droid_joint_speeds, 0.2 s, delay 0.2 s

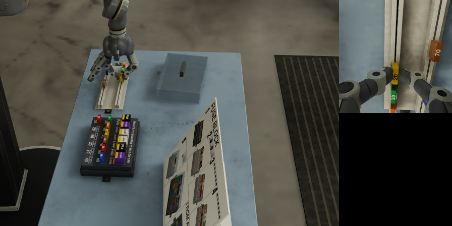R joints -23 61 -25 123 87 26 95, 451 -15 895, 0 0 -100, -100 9 0, 2, tips 0 -14 175, 30 110 169, 0 11 177, -30 109 169. Torso joints 995. Camera 574 -1607 2027, 3 77 -64, 100 -4 0

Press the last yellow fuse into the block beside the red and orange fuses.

[-0.07, -0.22, -0.09, 0.13, -0.32, 0.03, 0.25, 1.00, 0.000, 0.000, 0.000, 0.000, -0.013, 0.005, 0.000, 0.000, 0.000, 0.000, -0.018, 0.007, 0.000]
